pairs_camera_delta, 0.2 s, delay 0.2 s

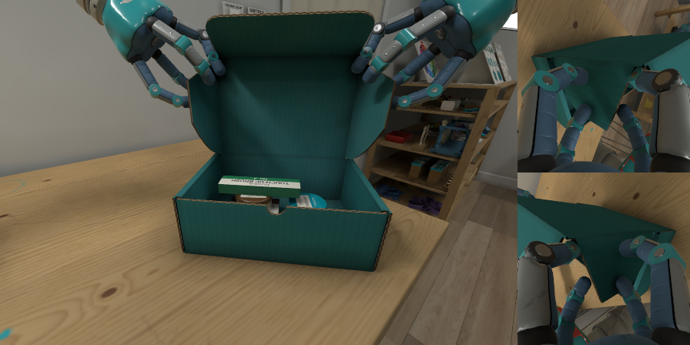R 150 -114 284, -71 54 45, 46 84 -29, 47, tips 0 -32 123, 30 0 123, 0 29 123, -29 0 123. L -79 -124 311, 73 61 32, 57 -79 21, 48, tips 0 32 124, 29 0 123, 0 -29 123, -29 0 123. Base. Head 5 24. Camera 207, 0 -91 -41

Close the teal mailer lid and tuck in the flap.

R: position x=-11 y=+4 z=-1 rotation rx=-5.5 ry=-0.4 rz=+16.2 grip=-13 thumb thumb_x=+0 thumb_y=+6 thumb_z=-2 index index_x=-7 index_y=+0 index_z=-2 middle middle_x=+0 middle_y=-6 middle_z=-2 ring ring_x=+7 ring_y=+0 ring_z=-2 | L: position x=+9 y=+6 z=-2 rotation rx=-7.9 ry=-0.4 rz=-15.1 grip=-13 thumb thumb_x=+0 thumb_y=-7 thumb_z=-2 index index_x=+0 index_y=+0 index_z=+1 middle middle_x=+0 middle_y=+0 middle_z=+1 ring ring_x=+0 ring_y=+0 ring_z=+0 | base forward=+0 left=+0 turn_left=+0.0
